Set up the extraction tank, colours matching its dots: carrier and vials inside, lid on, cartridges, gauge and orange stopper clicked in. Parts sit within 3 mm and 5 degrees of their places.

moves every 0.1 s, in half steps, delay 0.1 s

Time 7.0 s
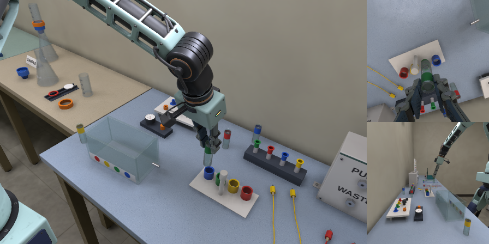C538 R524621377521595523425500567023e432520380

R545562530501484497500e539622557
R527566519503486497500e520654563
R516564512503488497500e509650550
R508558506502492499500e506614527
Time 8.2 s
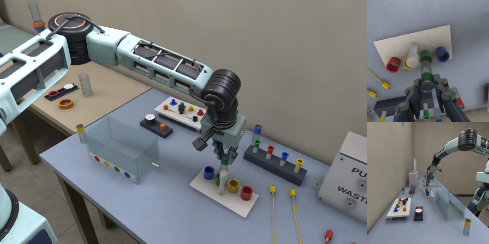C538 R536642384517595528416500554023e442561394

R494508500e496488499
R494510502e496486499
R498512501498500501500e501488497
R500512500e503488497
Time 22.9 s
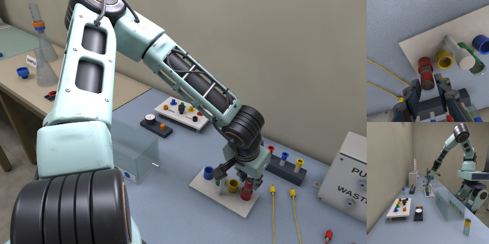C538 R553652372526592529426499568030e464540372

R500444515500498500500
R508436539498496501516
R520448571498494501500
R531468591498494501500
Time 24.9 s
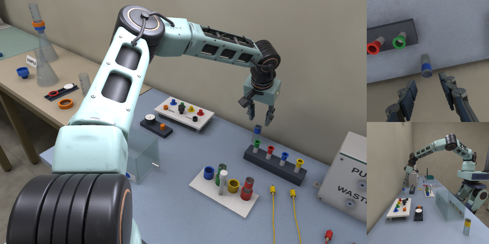C538 R571643432520593530417500556046e481552376

hold
R502498499
hold
hold
hold
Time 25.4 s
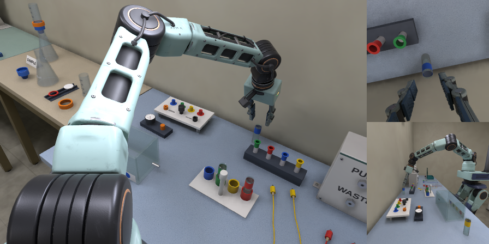C538 R572643432520593530417500556046e481552376

R501514502
R503530503
R504542505
R504544507e515516502
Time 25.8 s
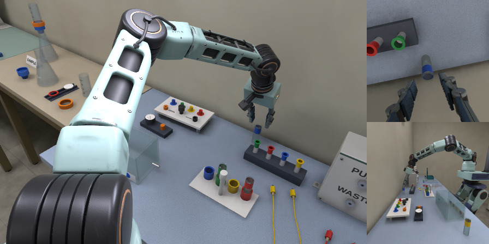C538 R572647433520593530417500556046e482554376

R504536507e518504498
R504526505e516504499
R501514502
R500504500
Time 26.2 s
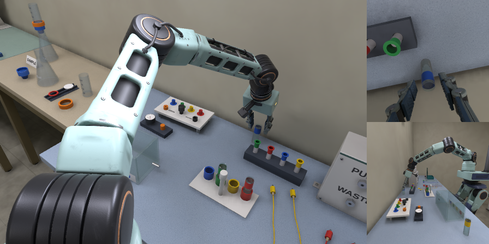C538 R573654434520593530417500556046e485556377

hold
hold
R500500500500500500473
hold
hold
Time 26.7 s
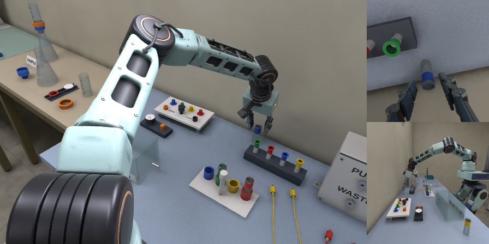C538 R573654434520593530417500556046e485557377

hold
hold
hold
R500496500500500500496
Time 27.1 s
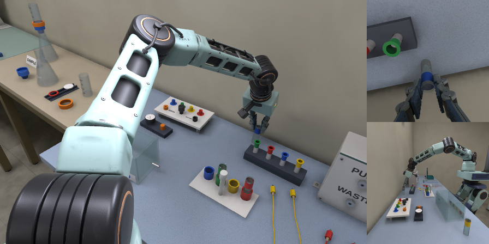C538 R573654434520593530417500556023e485557377

R500482500
R499464498
R491450490
R476444478
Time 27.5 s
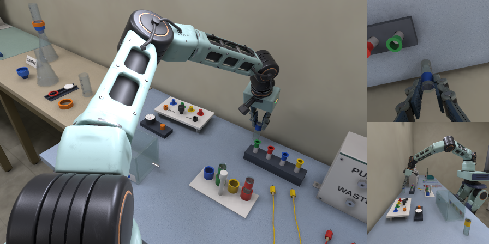C538 R573651434520593530417500556023e485554376

R451446459500502500500
R433456439
R421466428498504501500
R417478423
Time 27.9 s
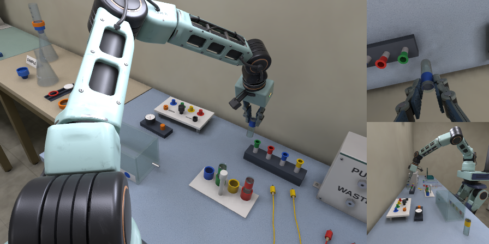C538 R562638424521593531418500557023e473542373

R417486423
R415490422499502503500
R415494422497504503500
R417498423
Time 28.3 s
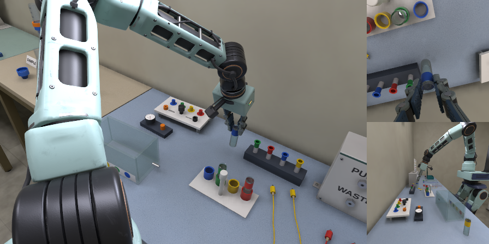C538 R544635407521593530419500558023e457529365

R420508426498502501500
R426520431498502501500
R450532453
R476540478
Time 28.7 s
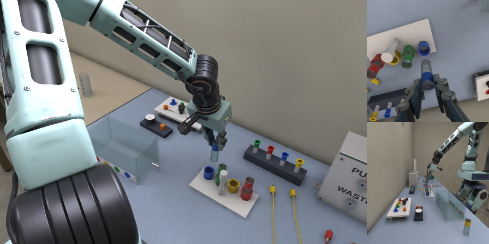C538 R528637392522593529420500560023e444521356

R494528494
R499510498
hold
hold
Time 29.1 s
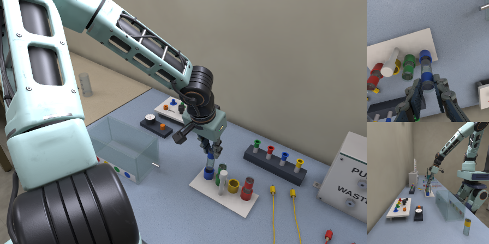C538 R526642391522593529420500560023e442523357

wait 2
R499502503
R499506503499500498500
R499508503499500496500
R498508501
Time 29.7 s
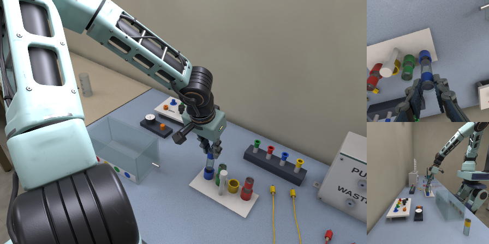C538 R526642391522593529420500560023e442524357

R498508501
R500508500
R502510499
R500510500
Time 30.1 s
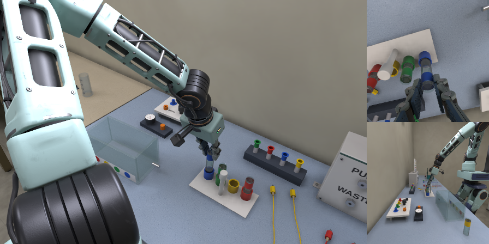C538 R525644391523593528420502560023e441525358

R500510500
R500510500
R500510500
R500510500
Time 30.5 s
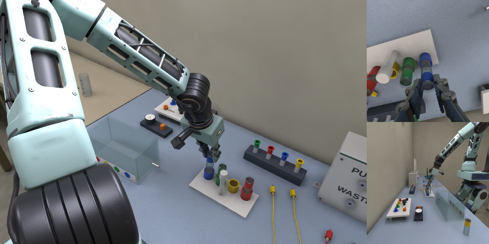C538 R526647391523593528420502560023e441527359

R500510500
R500510500
R500508500
R500508500
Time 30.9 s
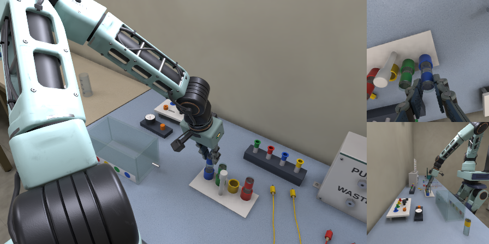C538 R526649391523593528420502560023e441529360

R500510500498500501500
R500512500
R499510498
R500510500
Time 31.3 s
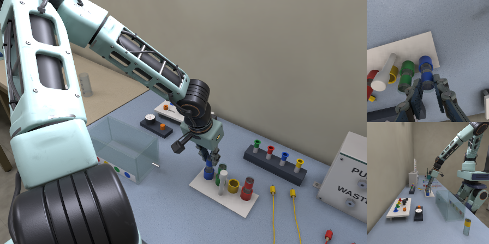C538 R526651391523593528420502560023e442531361

R500506500
hold
hold
hold
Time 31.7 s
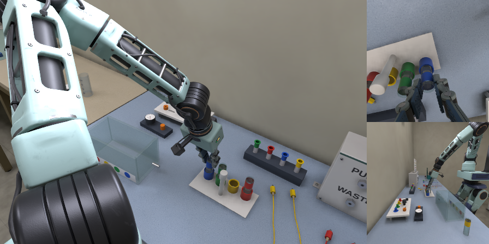C538 R526652391523593528420502560023e442532362

R500502500500500500510
R500502500500500500508
R500500500
hold
R499488498
